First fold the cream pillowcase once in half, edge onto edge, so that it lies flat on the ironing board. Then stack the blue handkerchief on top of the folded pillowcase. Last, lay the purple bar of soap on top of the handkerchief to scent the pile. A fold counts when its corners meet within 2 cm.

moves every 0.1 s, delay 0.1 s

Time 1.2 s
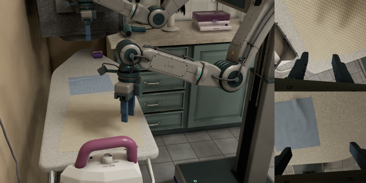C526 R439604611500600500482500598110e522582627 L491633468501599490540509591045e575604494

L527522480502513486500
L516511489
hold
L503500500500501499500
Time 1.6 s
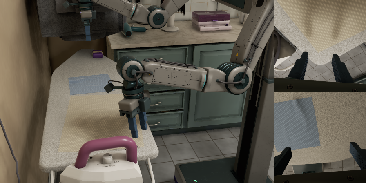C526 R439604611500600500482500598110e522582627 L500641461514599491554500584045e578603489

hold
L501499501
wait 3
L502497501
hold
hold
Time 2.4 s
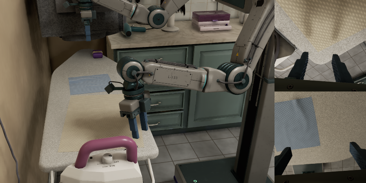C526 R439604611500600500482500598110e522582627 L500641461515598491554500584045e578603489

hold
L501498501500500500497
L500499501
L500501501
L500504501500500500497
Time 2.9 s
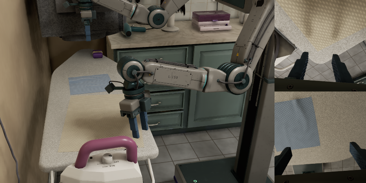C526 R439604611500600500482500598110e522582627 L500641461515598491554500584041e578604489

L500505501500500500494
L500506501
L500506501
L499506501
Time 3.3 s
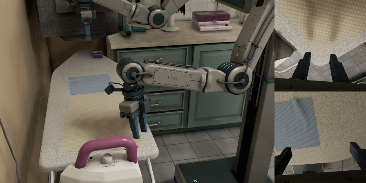C526 R439604611500600500482500598110e522582627 L500642462515598491554500584036e578604489

L499506501500500501497
L500506501
L500505500
L501506500
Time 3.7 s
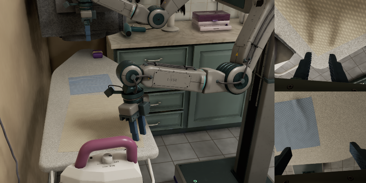C526 R439604611500600500482500598110e522582627 L499645462514599491554500584033e578604490

L500506500
L501506501
L501506501
L501505501
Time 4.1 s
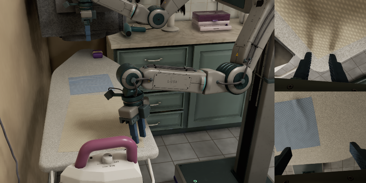C526 R439604611500600500482500598110e522582627 L499647462514599491554500584033e578604490

L501506501
L501506500
L501506500
L501506500
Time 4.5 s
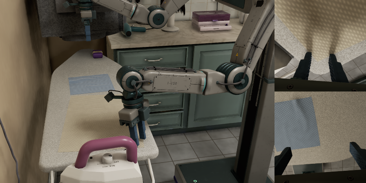C526 R439604611500600500482500598110e522582627 L499649462514599491554500584033e579604491

L501505501
L501506501
L501506501
L501498501
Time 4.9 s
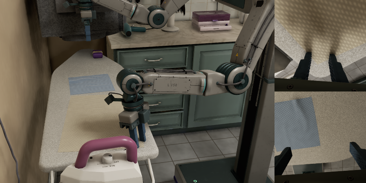C526 R439604611500600500482500598110e522582627 L499651462514599491554500584033e579604491

hold
hold
hold
hold
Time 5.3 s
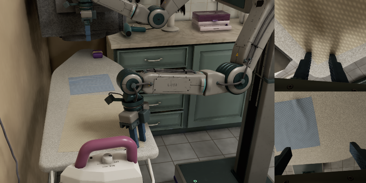C526 R439604611500600500482500598110e522582627 L499651462514599491554500584033e579604491

hold
L501499500
L501500500
L501501500
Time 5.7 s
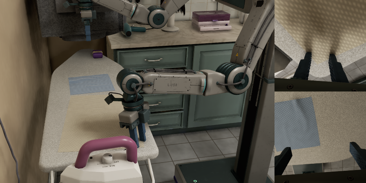C526 R439603611500600500482500598110e522582627 L499651462514599491554500584033e579604491

L501502500
L502503500500500500494
L501503499
L501502499500500499490
L500502498
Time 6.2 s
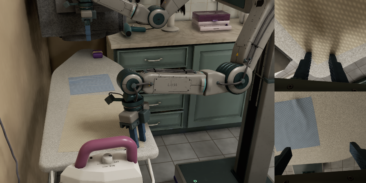C526 R439603611500600500482500598110e522582627 L499651462514599491554500584033e579604491

L500502498500500499490
L500502498500500500493
L500502498500500500490
L500502498
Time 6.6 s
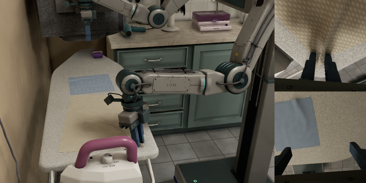C526 R439604611500600500482500598110e522582627 L499651461515599491554500584012e578604491

L500502498500500500496
hold
L500502498500500500495
hold
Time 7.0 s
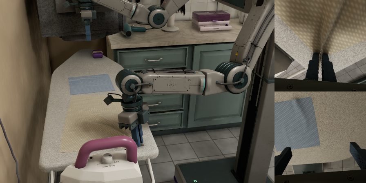C526 R439603611500600500482500598110e522582627 L499651461514599491554500584002e578604490

L500502498
L500502497
L499502497
hold
hold
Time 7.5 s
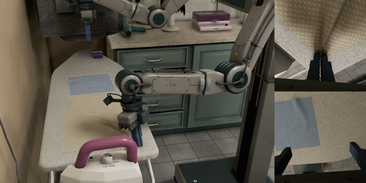C526 R439603611500600500482500598110e522582627 L498651460514599491554500584002e577603490

hold
L501493503500497502500
L501482509501492504500
L500467521502485508500
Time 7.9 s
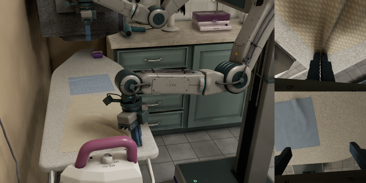C526 R439604611500600500482500598110e522582627 L498651460514599491553500585002e577603490

L500454533504479511500
L500450546507474515500
L500453556510472518500
L499460564513471519500
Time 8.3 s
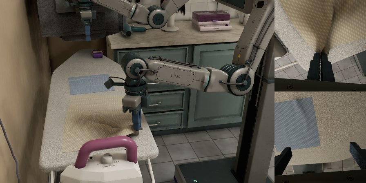C526 R439603611500600500482500598110e522582627 L497638470503600497533502594002e581605491

L498468570515471519500
L497475574518472517500
L497482577520473514500
L498490579521473510500
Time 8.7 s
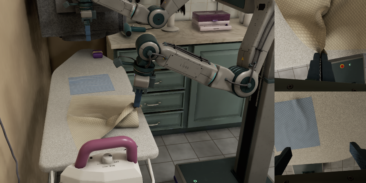C526 R439604611500600500482500598110e522582627 L497629491482598510504490599002e588610498

L498496579522474505500
L498504578523474498500
L497510575524475492500
L498518568523477484500
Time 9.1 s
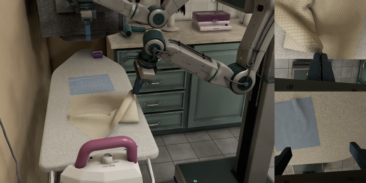C526 R439603611500600500482500598110e522582627 L496628515472593525478468592002e592615513

L498523560522479478500
L499528549519481474500
L499531540516484471500
L500530530512487473500
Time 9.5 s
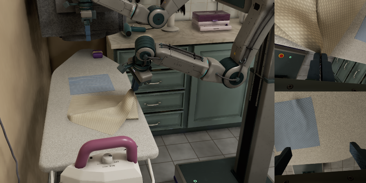C526 R439604611500600500482500598110e522582627 L495636533485590541449457575002e589614526

L500526522509490476500
L501517513506493484500
hold
hold
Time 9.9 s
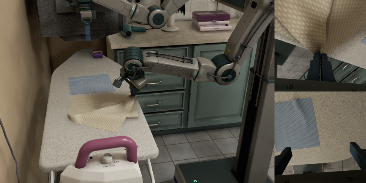C526 R439604611500600500482500598110e522582627 L494644540502587549432465565002e582612528

hold
L501499500
hold
hold
L502504504
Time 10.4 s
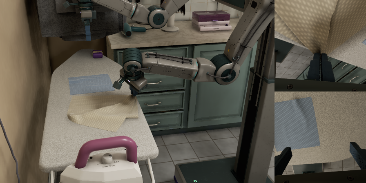C526 R439604611500600500482500598110e522582627 L495644540503586550431465564002e581611527

L503508508
L505512512
L505512513500500500522
L504509510
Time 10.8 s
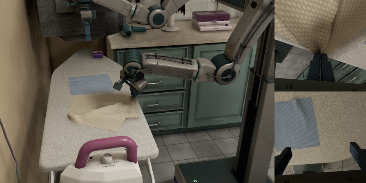C526 R439604611500600500482500598110e522582627 L495646542503587550431465564002e582612529

L502505506
hold
hold
hold
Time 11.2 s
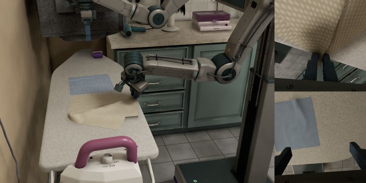C526 R439604611500600500482500598110e522582627 L496649545503587550431466564021e583612531

hold
hold
L501490498499501501500
L499481494498503502508
L495474481495509507500
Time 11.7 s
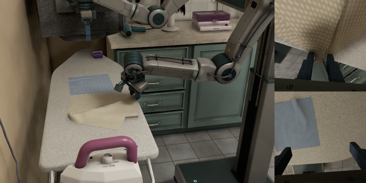C526 R439604611500600500482500598110e522582627 L496648545503587550431466564024e583612531

L490473467492516512518
L485479451488523517500
L481487441485528519510
L479494436483532520500
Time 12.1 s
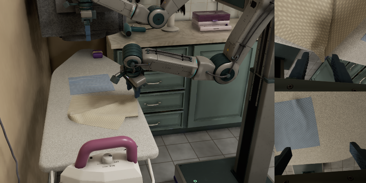C526 R439604611500600500482500598110e522582627 L493641537500590543444464575042e580611528

L479498433482534519509
L479499433481535518500
L479499433480535516509
L479499434479534514500
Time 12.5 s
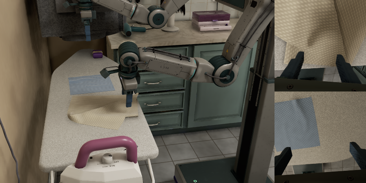C526 R439604611500600500482500598110e522582627 L486640517493596528481472594061e577609517

L480500437480533513504
L483499446482528510500
L487499458486523507500
L492499473490514504500
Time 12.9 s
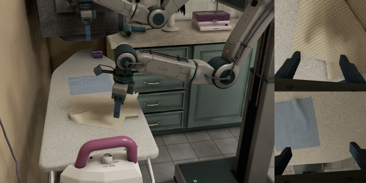C526 R439604611500600500482500598110e522582627 L480640497486598511518492598074e574607509

hold
hold
L501498499499501501500
hold
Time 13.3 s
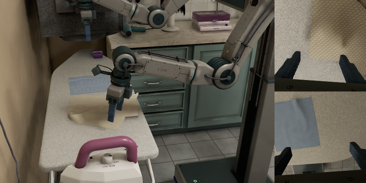C526 R439604611500600500482500598110e522582627 L477641491484599505530500595074e573606506

hold
L501507499500499500475
L501515499500499500460
L501523499500499500460
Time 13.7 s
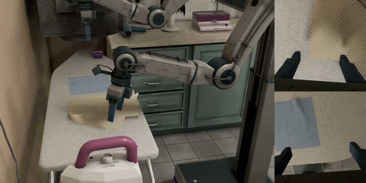C526 R439604611500600500482500598110e522582627 L477641490483599504530501595074e574606506

L502525499500499500460
L501522499500499500460
L502518499
hold
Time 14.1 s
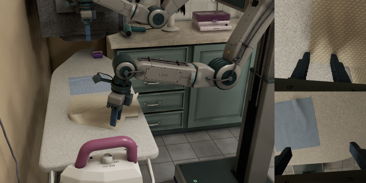C526 R439604611500600500482500598110e522582627 L477648490484599504529501596034e575607506

L501505500
hold
hold
hold
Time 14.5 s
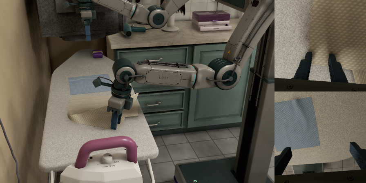C526 R439604611500600500482500598110e522582627 L478651490484599504529501596031e575607506

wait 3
L501500501
L501501501
hold
L501501501500500500494
L501501502
L501501503500500500490
hold
L502502504500500500490
L502502503500500500494
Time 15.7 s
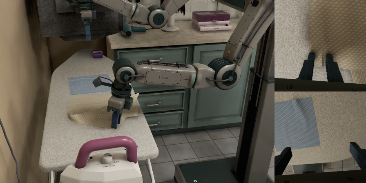C526 R439604611500600500482500598110e522582627 L478651490484599504529500596021e575607507

L502501504500500500490
L502502503
L502502503500500500497
L502502504
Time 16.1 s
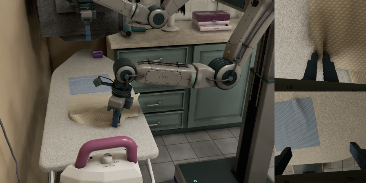C526 R439604611500600500482500598110e522582627 L478651491484599504529501596008e575607507

L502502504
L503502505
L503503505
L503503505
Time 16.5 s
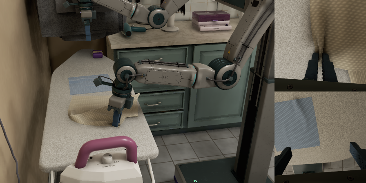C526 R439603611500600500482500598110e522582627 L478651492483599504529501596008e575607508

L502502505
hold
hold
hold
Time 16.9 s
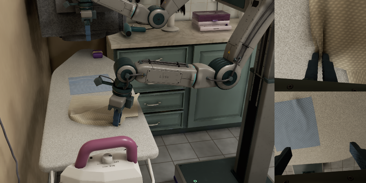C526 R439603611500600500482500598110e522582627 L478651493483599504529501596008e576607508

hold
L500493504501495500500
L498483508502490500500
L493467513503481501500
L488454518504474502500
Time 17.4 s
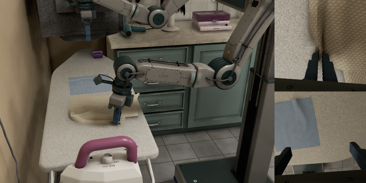C526 R439604611500600500482500598110e522582627 L478649494484599504523500597008e575608509

L483450524506469501500
L478451531508466501500
L474457536509464500500
L471464540511464500500
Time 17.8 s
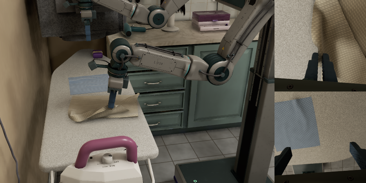C526 R439603611500600500482500598110e522582627 L472635501481598505491494599008e570605514

L469472543512464500500
L467479545513465499500
L467487547513465498500
L467494547514465497500
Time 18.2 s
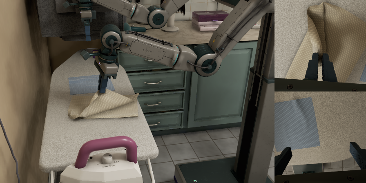C526 R439604611500600500482500598110e522582627 L462627514479597509455482587007e561600522

L468502545514465496500
L469509543514465495495
L471516540514465494500
L474523537513466493500
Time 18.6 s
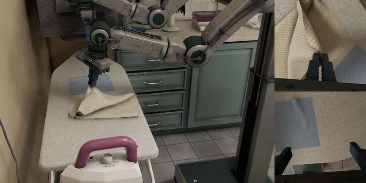C526 R439604611500600500482500598110e522582627 L452628528479597515426474562005e553593528

L478529532512467492500
L482534527511469492500
L487534520509473492500
L491529514507478494500
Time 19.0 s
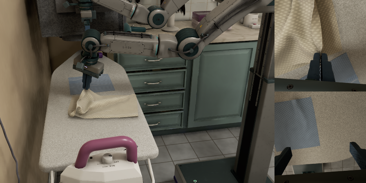C526 R439604611500600500482500598110e522582627 L445637538481596520407476529002e547587531

L496519508504486496500
L499510503
hold
hold
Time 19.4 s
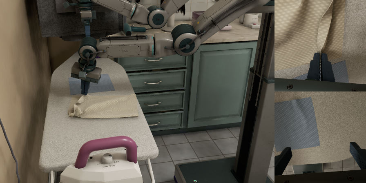C526 R439604611500600500482500598110e522582627 L443644541483596522403479513002e543583530

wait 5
L502498499
hold
hold
L498503504
L494507509
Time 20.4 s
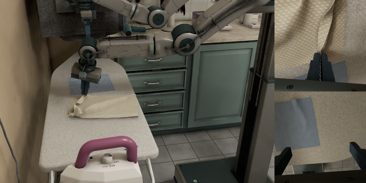C526 R439604611500600500482500598110e522582627 L443644541482596522403479513002e543582530

L491510513
L490510514500500500540
L493507511500500500540
L497503507501500500540
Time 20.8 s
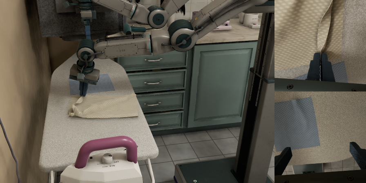C526 R439604611500600500482500598110e522582627 L440647544483596522403480513002e539577531

L501500502501500500540
L502498500500500501540
L502497499500500501532
hold
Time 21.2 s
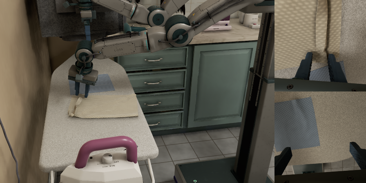C526 R439604611500600500482500598110e522582627 L439648545483596522403480513040e537574531

hold
L502498500
hold
hold
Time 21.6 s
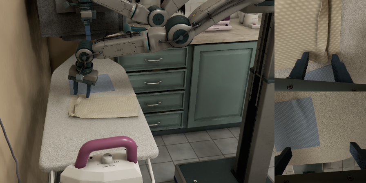C526 R439604611500600500482500598110e522582627 L439648545482596522403479513051e537575531

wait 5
L503498500
hold
hold
hold
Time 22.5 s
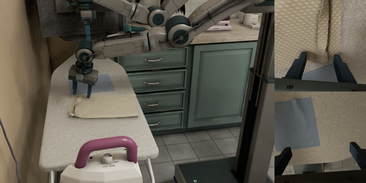C526 R439604611500600500482500598110e522582627 L439648545482596522403479513050e538575531

R503507505504508501500 L503493500
R504516510509517502495 L503489500
R506527516514527504500 L503488499
R507533519517533506492
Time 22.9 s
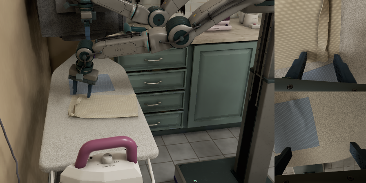C526 R439605612500600503488497599110e523583626 L439647546482596522403479513050e538576531

R508536522519537509500
R507537523520538511497
R507536523520538513500
R507533524520537515497
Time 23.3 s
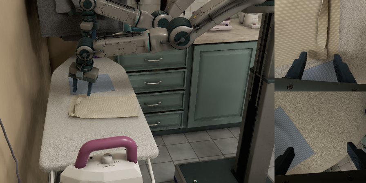C526 R441616619497597522525479594100e528588624 L439645545482596522403479513050e539577531

R507526524519536518500
R508519524519536520497
R508510523519535522500
R508504523519534524497 L502498500
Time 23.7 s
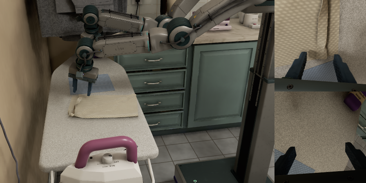C526 R443626626494590544563469571094e534593621 L439645545482596522403479513050e539577531

R508499524518532526500
R507498524518531527497
R507497523517529529500
R507497521516526528500
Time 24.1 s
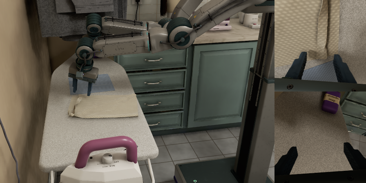C526 R445627634492577563590479538088e538596620 L439645545482596522403479513050e539577531

R506497515512518521500
hold
R502497504
R501498502501502502500
